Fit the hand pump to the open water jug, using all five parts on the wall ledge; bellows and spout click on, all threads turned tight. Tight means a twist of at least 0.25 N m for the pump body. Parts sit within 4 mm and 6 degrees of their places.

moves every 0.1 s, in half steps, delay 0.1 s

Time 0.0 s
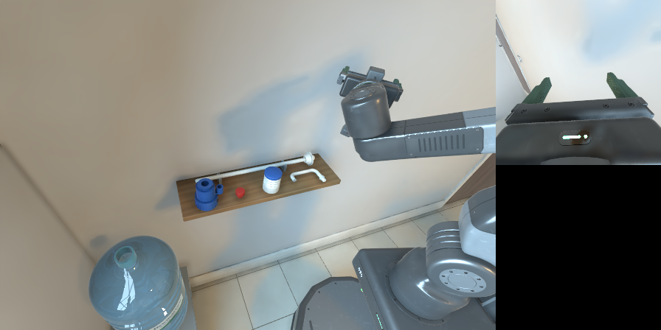C543 R583564402539507592408495540110e630518311

hold
B504500500
B516500500
R496500499 B531500500
B544500500
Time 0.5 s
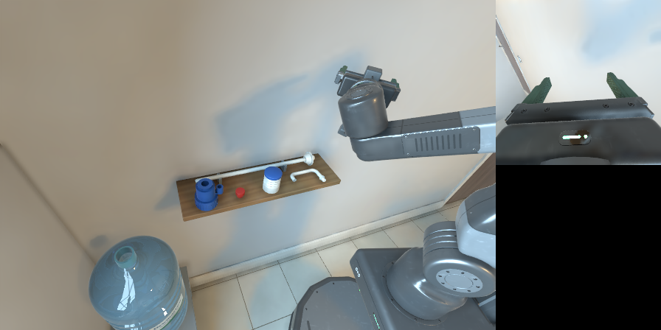C543 R577564402539507592408494540110e623518310

B552500500
B556500500
B554500500
B546500500
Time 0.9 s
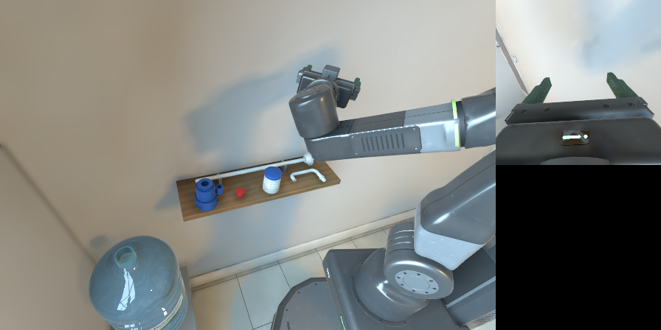C543 R552564400539507592408495540110e599518309

B535500500
B521500500
hold
hold
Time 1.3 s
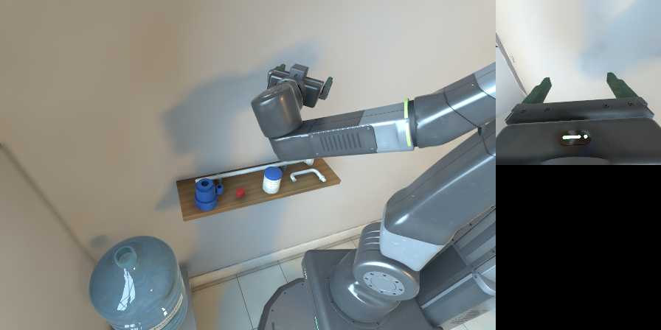C543 R541564399540507592408495540110e589518308

hold
hold
hold
hold
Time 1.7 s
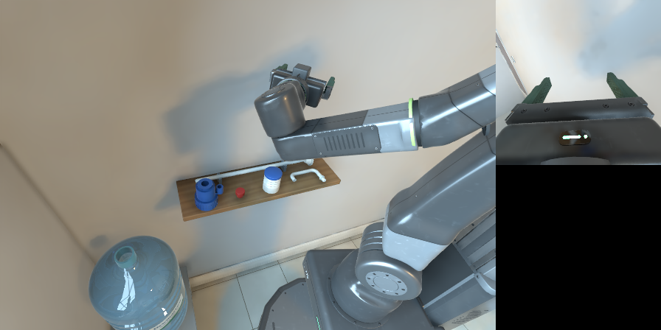C543 R542564399539507592408495540110e589518308

hold
R508512507493502508460
R514526515487502517460
R520534518483502522460
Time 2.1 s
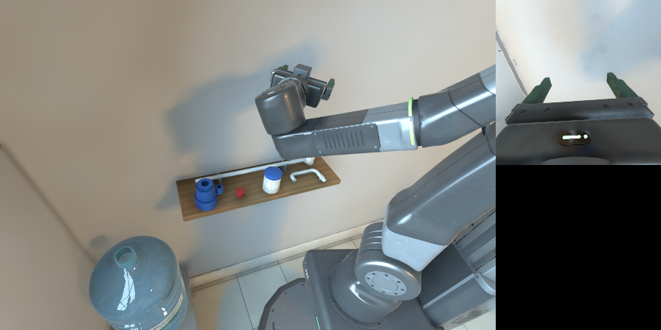C543 R543566401540512591409492541110e589518308

R523538520480504525500
R525542520479504527460
R525546520479504527460
R525548520479504527465
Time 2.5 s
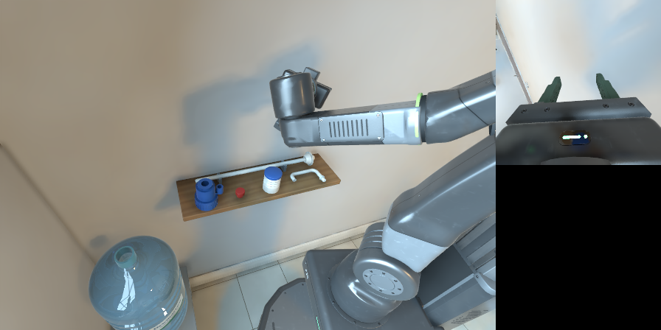C543 R548575405538533587413481545058e592518306

R524548518479504527500
R525548514481502528500
R523548513481502530500
R524550511481504530500
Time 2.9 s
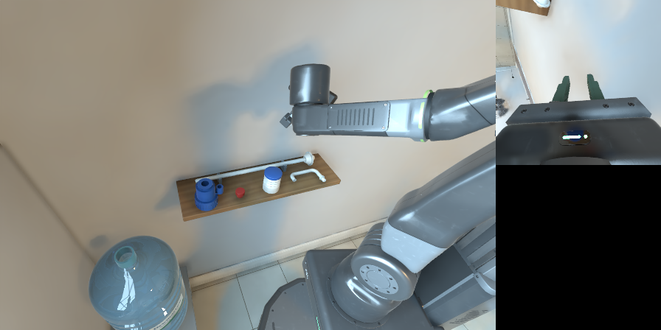C543 R555587410529556578420469552033e593518303

R524552511481502528500
R524554509483502528500
R524554509483504528500
R523554507483502528500
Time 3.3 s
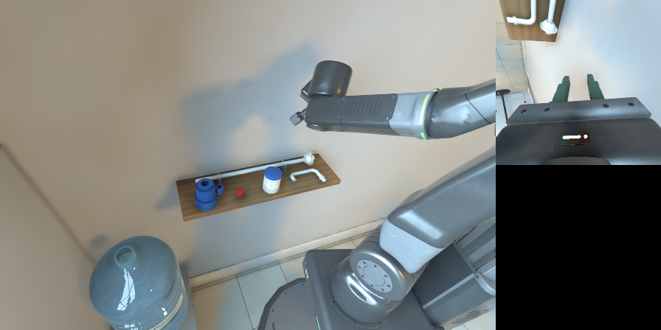C543 R560599413517571568430460559033e591518302

R521554506483502528500
R522554504483504528500
R520552504483504528500
R518544503486502525500
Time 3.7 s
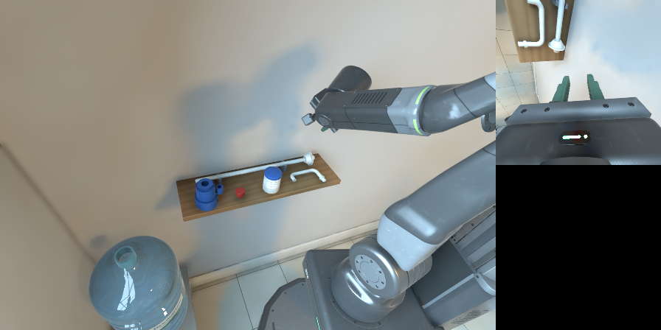C543 R565610414503580559440454565033e588518303

R511532503490502518500
R506518500495502511500
R502508499
R501502498498500499500
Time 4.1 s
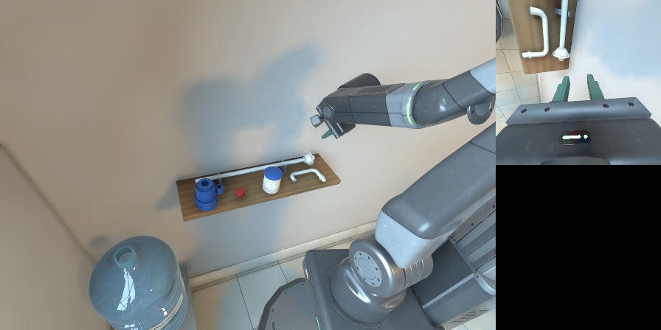C543 R567617415493584554446451569033e586518307

hold
R499500498500500500500
hold
R501502498499500502500
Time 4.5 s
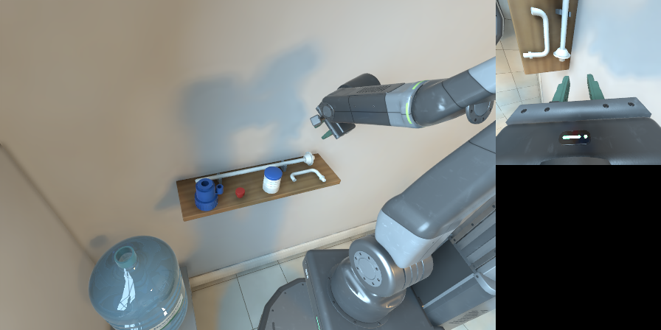C543 R567617415493584554446451569033e586518307

R506516500496502507500
R512532502491502516500
R516544503489502522500
R518550503488504526500
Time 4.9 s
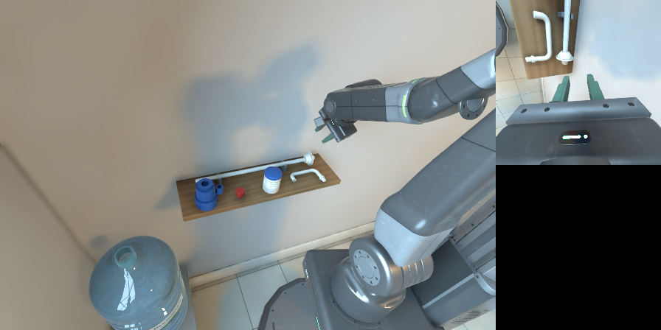C543 R569622415486585550451450572033e584518310

R520552504486504527500
R520552504486504527500
R516552503486504527500
R513548504488504526500
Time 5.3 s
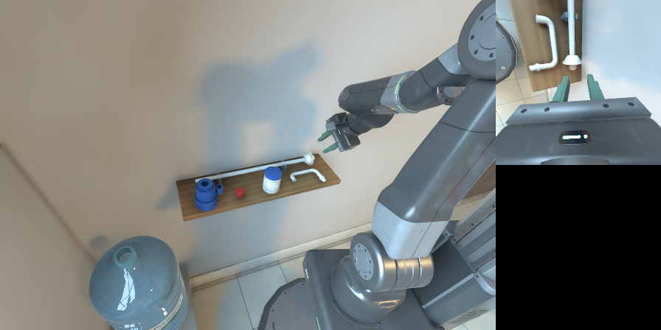C543 R574635416468586541466450579033e583519327

R504540507493502517500
R494530507
R491518503
R494506500
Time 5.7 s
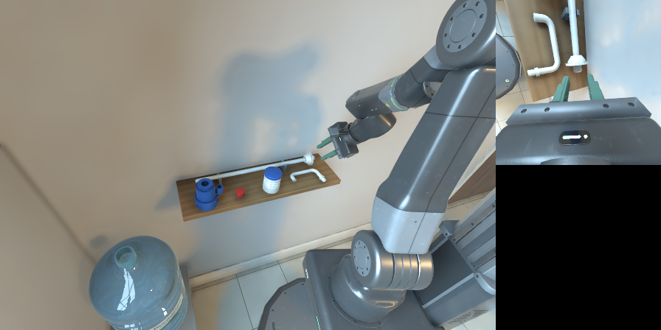C543 R574642418462584538470450581033e584521336

R498502499
hold
hold
hold
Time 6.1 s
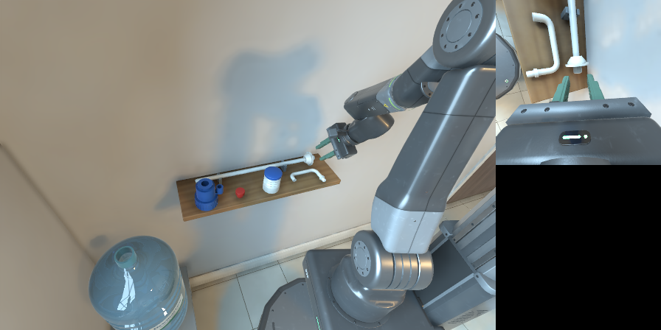C543 R573643418462584538470450581033e584521337

hold
hold
R499498498
R499496496
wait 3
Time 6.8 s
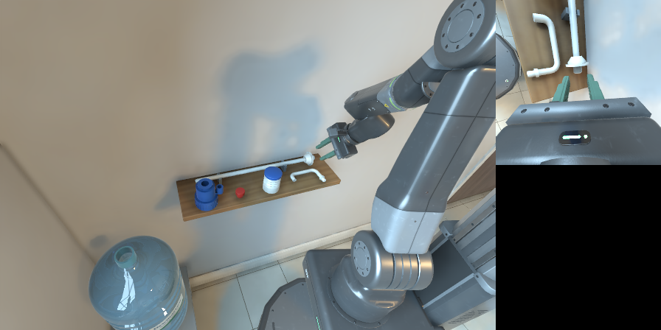C543 R573642418462584538470450581033e584521336

R493514504
R484528510
R481534513
R481534513
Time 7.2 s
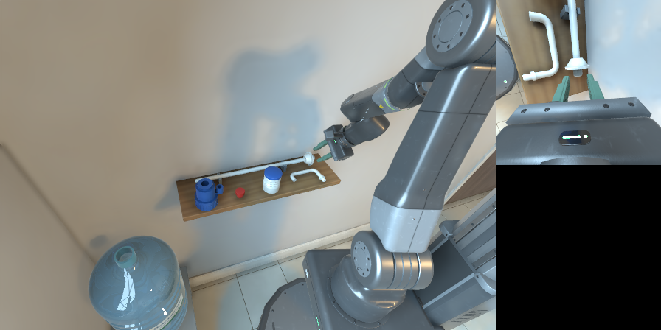C543 R571648420462584538470450581033e583522343

R486530512
R489522507
R493512502
hold
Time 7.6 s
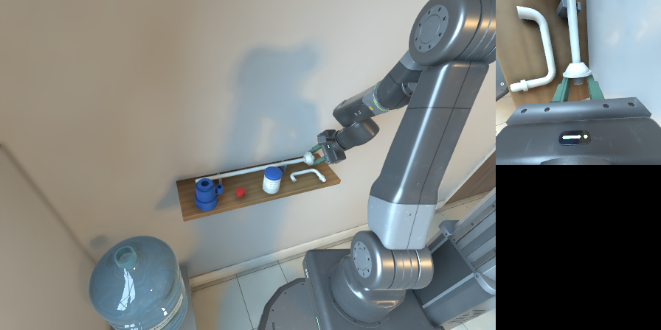C543 R569653423462584538470450581033e582525349

hold
R499498498500500500467
hold
hold
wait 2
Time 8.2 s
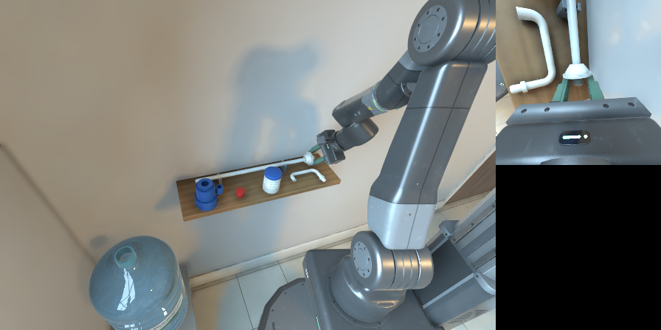C543 R568653422462584538470450581025e582525349

hold
hold
hold
R501478498
R499456498
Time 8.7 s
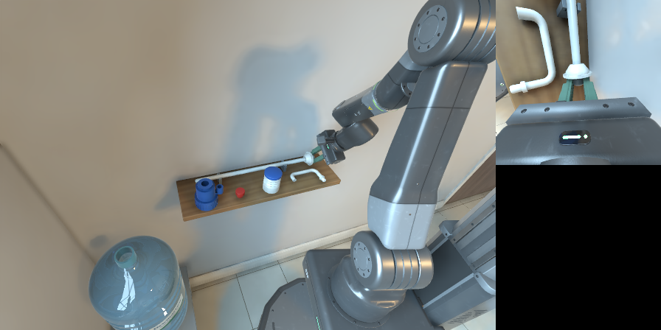C543 R569651423462584538470450581018e582524347

R491444495
R481442492502498499500
R462438487506496493500
R444434479509494492500
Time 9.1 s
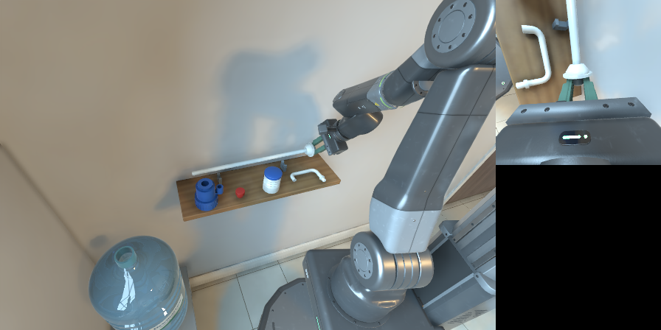C543 R564638421464585539468449580018e581520334

R432432475509492490500
R426432474510490488500
R425434473510490488500
R423438473512490489500
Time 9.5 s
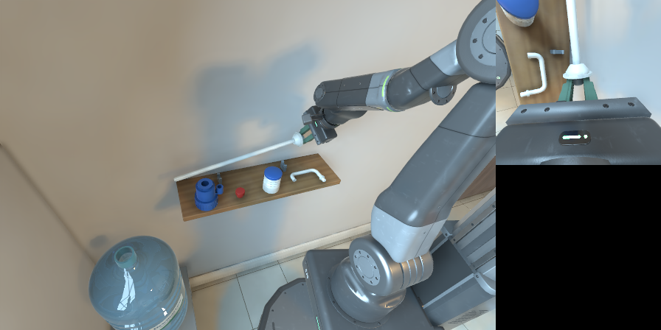C543 R548623415469585543457447573018e581518317

R420440474512490489500
R420440474512490489500
R421442472512490487500
R419444471512490487500
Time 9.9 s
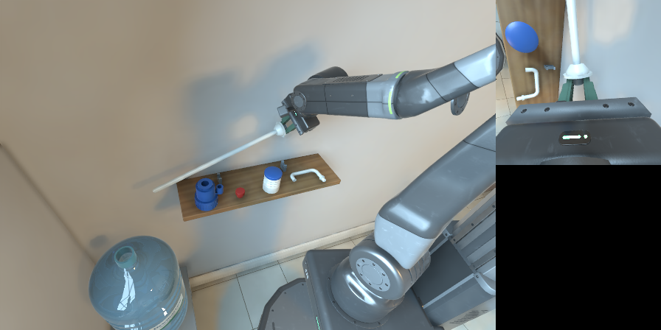C543 R531610410474583549446445564018e585518310

R417446469512490487500
R417448469513488485500
R417450469513488485500
R416452466515488486500
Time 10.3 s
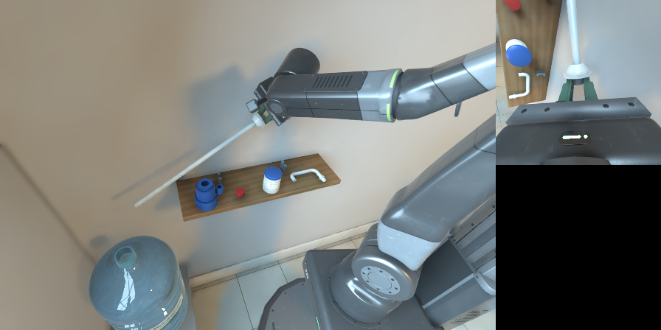C543 R512598403480581556435447554018e585518310

R417454463515488486500
R418454461515488484500
R418456461515488484500
R418458459515488484500
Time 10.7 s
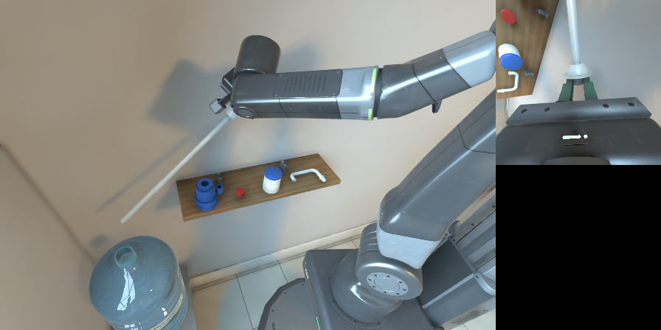C543 R494588394485575564424450541018e578518313

R419458457517488484500
R420458455518488482500
R420460453518488482500
R421460449520488483500
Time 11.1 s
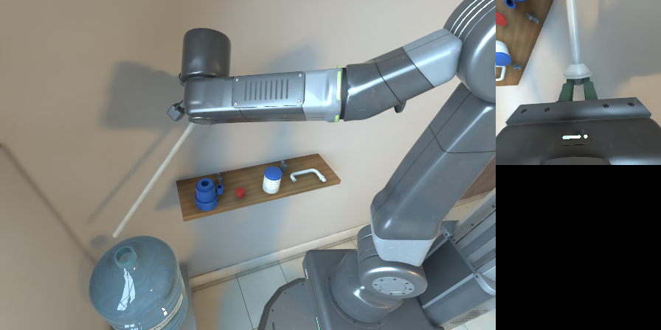C543 R476579384489568573414457527018e567519314

R422460447520488483500
R422462445520488483500
R426462442520488481500
R426462440522488482500
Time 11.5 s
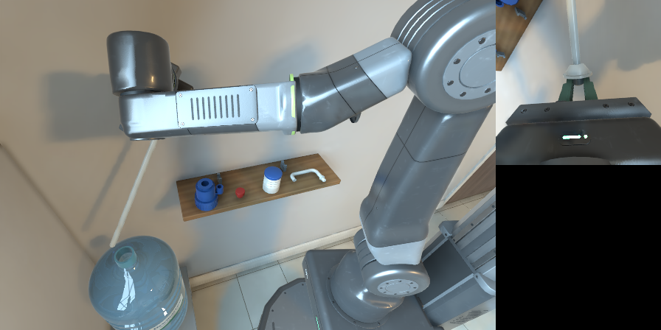C543 R458570372491557582407467513018e552522312

R429462439522488482500
R429464437522488482500
R430464435522486484500
R432464434524486484500
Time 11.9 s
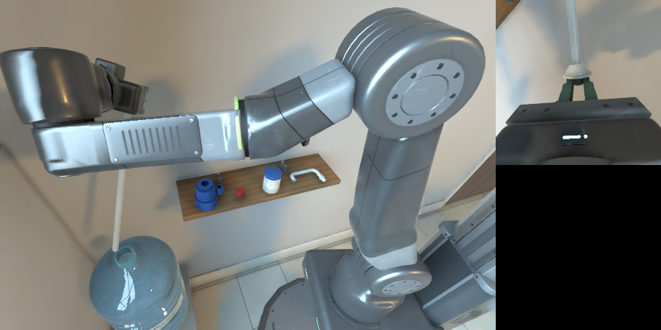C543 R442562357490544589402480499018e538528306

R435464432524486482500
R435468432524488482500
R440470436521488485500
R450476443519488487500
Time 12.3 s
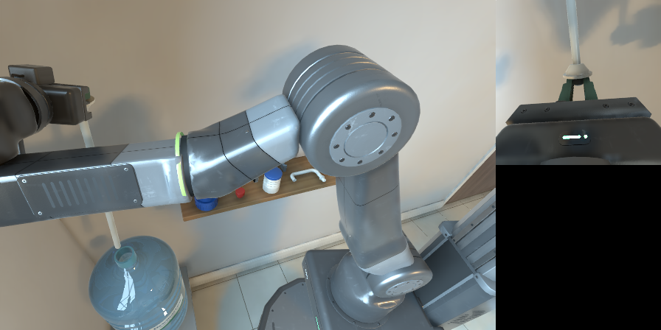C543 R427555342486529595401494487018e525536299

R466492461515492492500
R480510477510496495500
R492512491
R501506498500498500500
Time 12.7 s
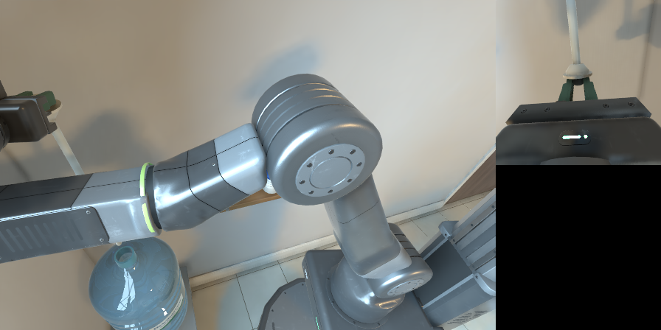C543 R421556336484522596401500483018e520540296

hold
hold
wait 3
R503498503
R505498504
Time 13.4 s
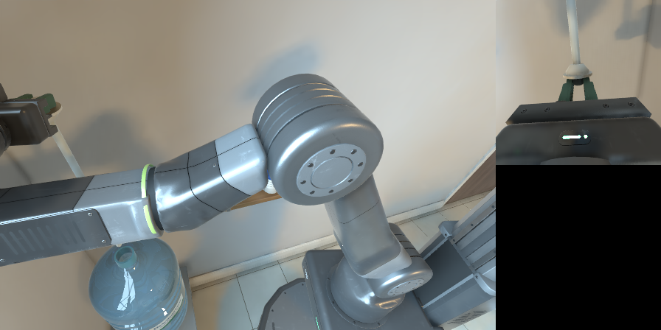C543 R421556336483523596402500482018e520540296

hold
hold
hold
R502522501
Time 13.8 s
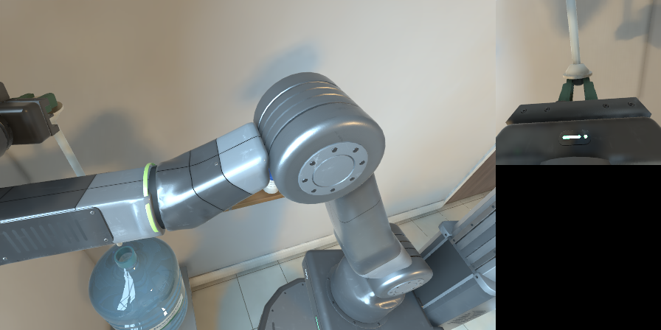C543 R422556336483523596402500482018e521539296

R502548501
R502572501
R502590501
R502600501
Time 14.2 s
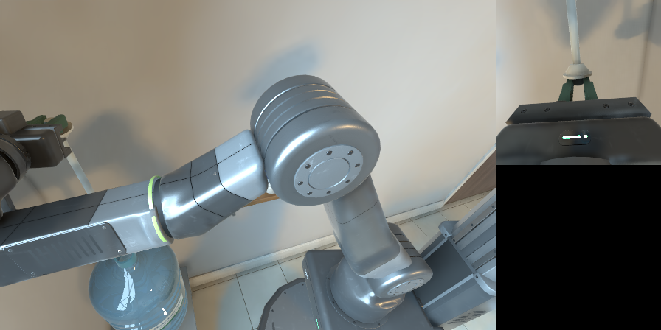C543 R421569336483522596402500482018e520540296

R502602501
R502602501
R502604501
R502604501
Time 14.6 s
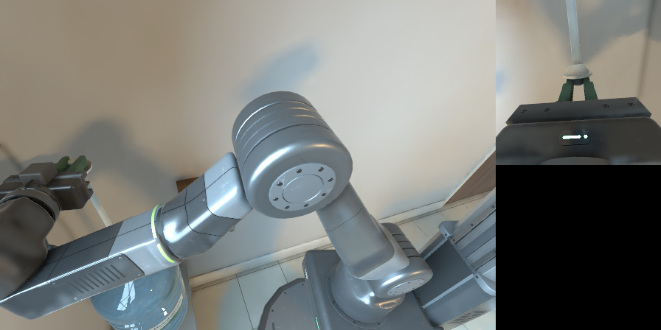C543 R421592336483522596402500482018e515544295

R502602501
R502602499
R502602499
R500602500
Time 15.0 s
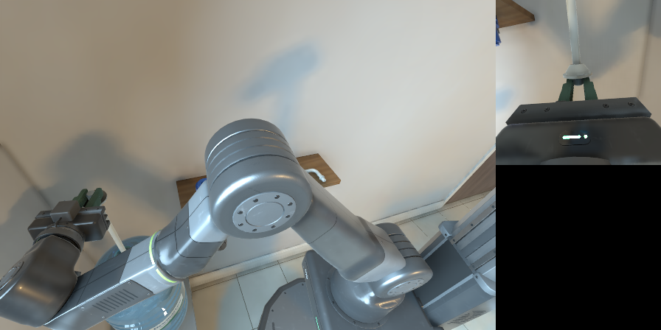C543 R421619336483522596402500483018e505554293

R500602500
R502604501
R502604501
R502602501
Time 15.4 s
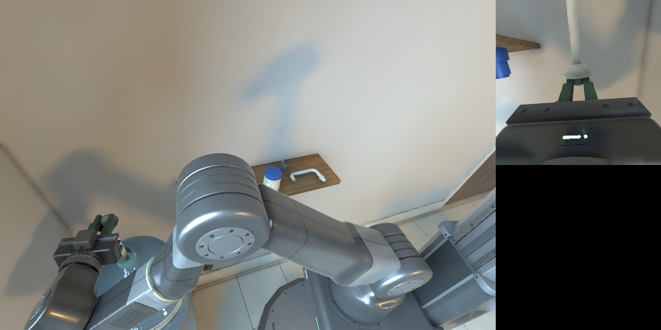C543 R421642336483522596402500483018e496566291

R502598501
R502588501
R500574500
R500556500
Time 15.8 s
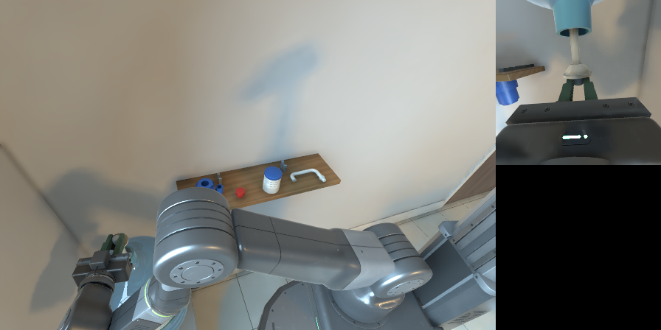C543 R421662336483522596402500483018e489580289

R502542501
R502532501
R502530501
R502526501
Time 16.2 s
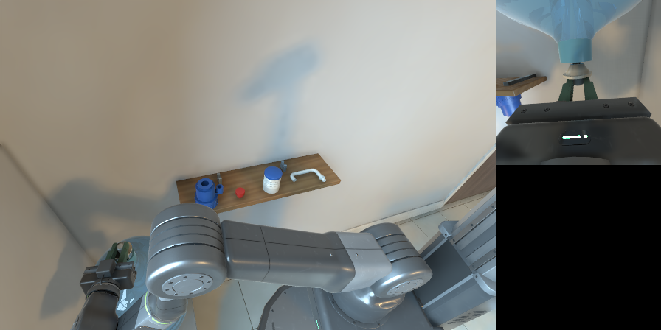C543 R421670336483523596402500483018e487585289

R502524501
R502514501
hold
hold
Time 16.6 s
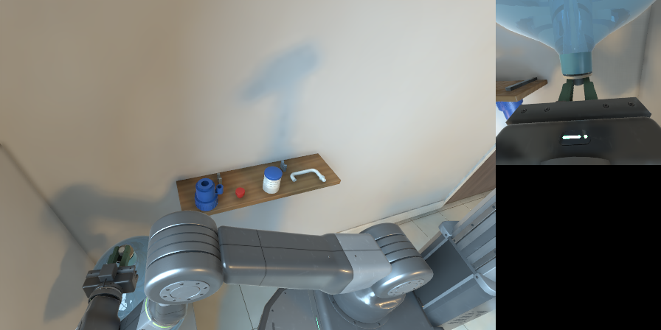C543 R421673336483522596402500482018e485588289

R501512502
R501518502
R501522502
R503524505
R503522505
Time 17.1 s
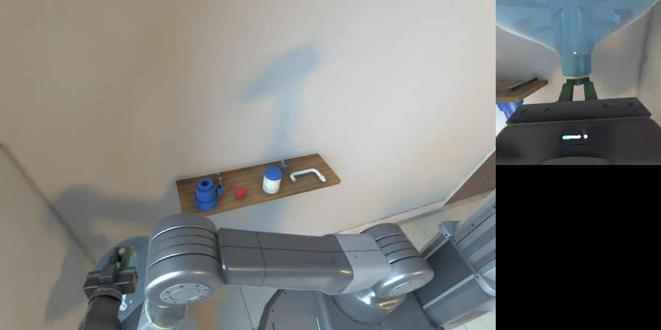C543 R421674336483521596402500483018e485590288

hold
hold
R503524505
R503526505
R503528505
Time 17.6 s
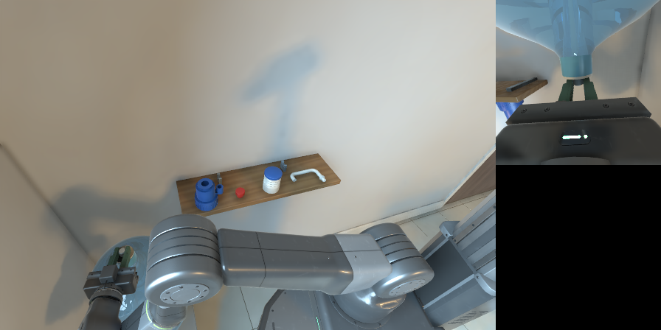C543 R421674336483520596402499482018e484590288

hold
R503528505
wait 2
R503520505
R503512505494500498540
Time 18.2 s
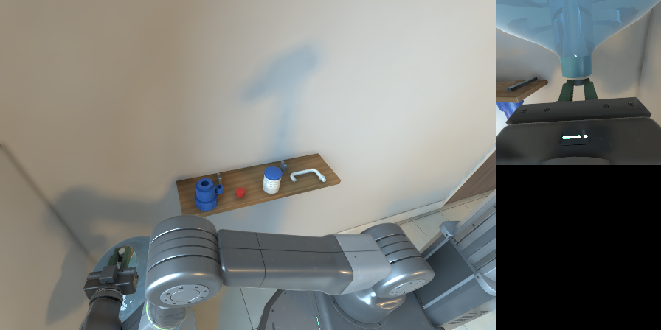C543 R421674336483520596402499482018e484591288

R503510505494500498540
R503510505494500498540
R503510505494500498540
R503510503494502498540
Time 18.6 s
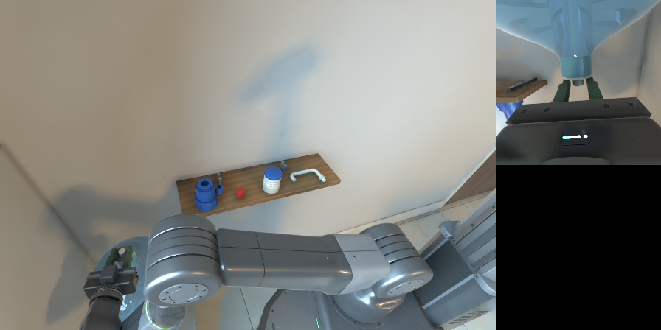C543 R421675336483521596402500482053e485590289

R502508501496502499523
hold
hold
hold
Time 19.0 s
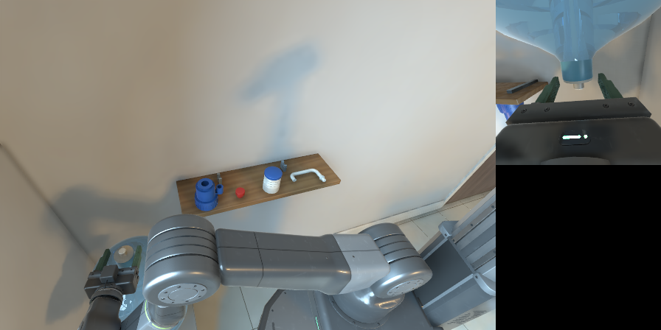C543 R421676336484522596401500483076e484590289

R502498501
hold
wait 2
R503480490
R508460481498500499500
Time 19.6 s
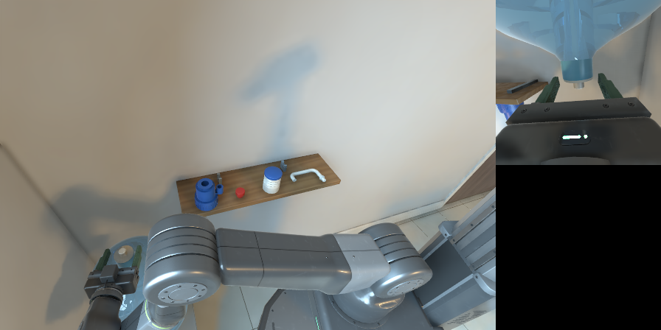C543 R421674335484522596401500483076e485589288

R522446490488500498500
R537440509477502499500
R546438526471504500500
R550442534467506498500
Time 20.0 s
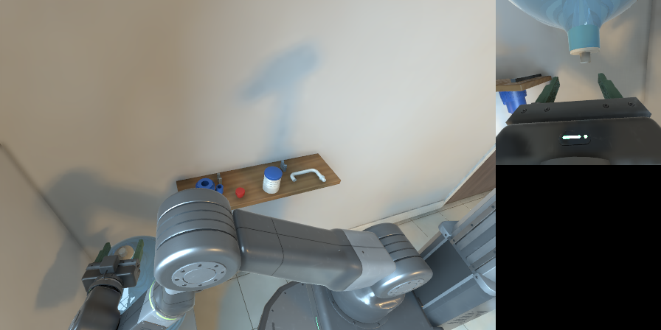C543 R427663335484533593401499484076e491576289

R552446536465506498500
R552448536465504498500
R552452536465504498500
R552454535465506498500
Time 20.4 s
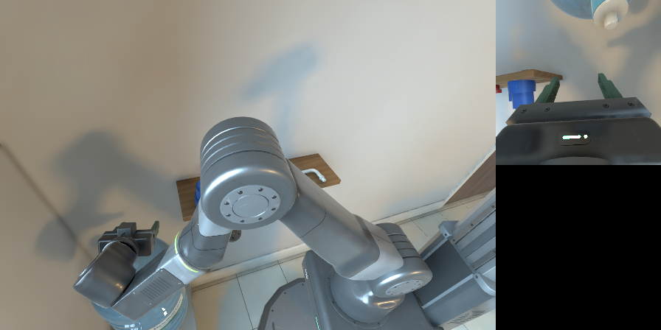C543 R439650344489560579401496488076e509549300

R550456534465506498500
R551458532466506496500
R553460533466506496500
R551462532465504498500
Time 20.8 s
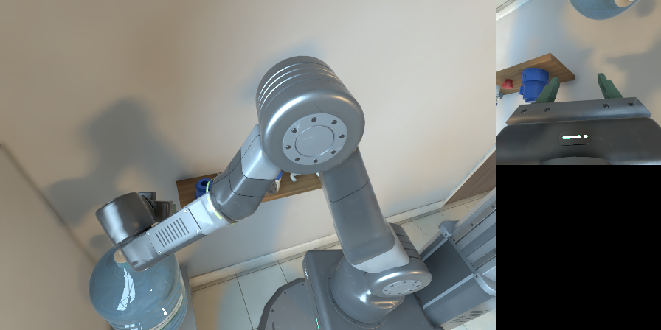C543 R449642351493577564400496493076e520539306

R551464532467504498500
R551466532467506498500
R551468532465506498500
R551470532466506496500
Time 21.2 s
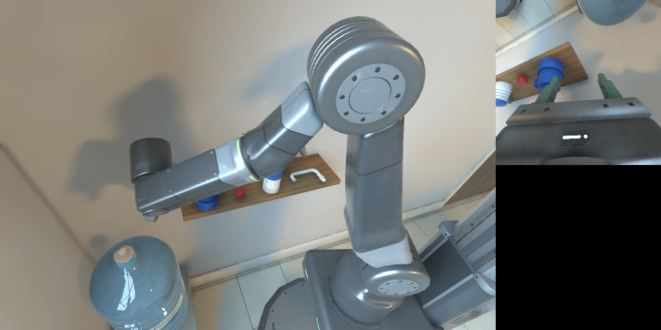C543 R461634359496592538400496498076e537528315

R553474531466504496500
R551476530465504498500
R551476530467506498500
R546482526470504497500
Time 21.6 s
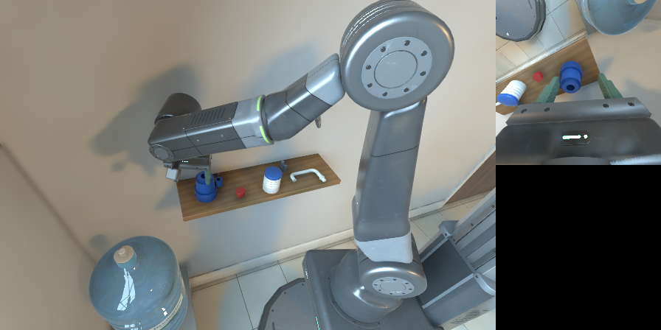C543 R473628366499599513400498503076e545525322

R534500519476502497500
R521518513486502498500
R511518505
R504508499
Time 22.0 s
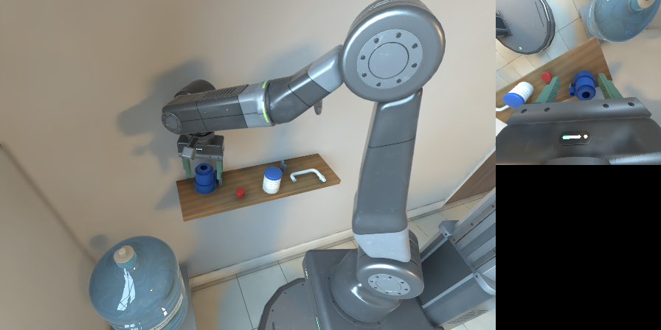C543 R478630370500600500400500504076e546526326

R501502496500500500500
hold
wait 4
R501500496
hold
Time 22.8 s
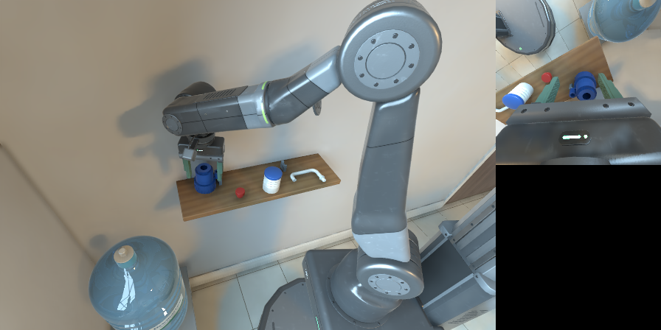C543 R478631369500600500400500504076e545526325

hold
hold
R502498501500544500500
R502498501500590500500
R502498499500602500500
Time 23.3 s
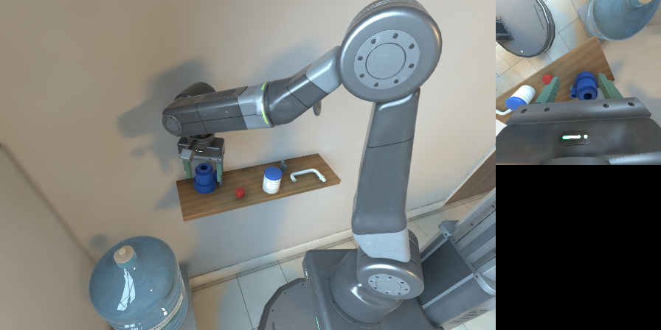C543 R478631369500600500404500527076e545526326

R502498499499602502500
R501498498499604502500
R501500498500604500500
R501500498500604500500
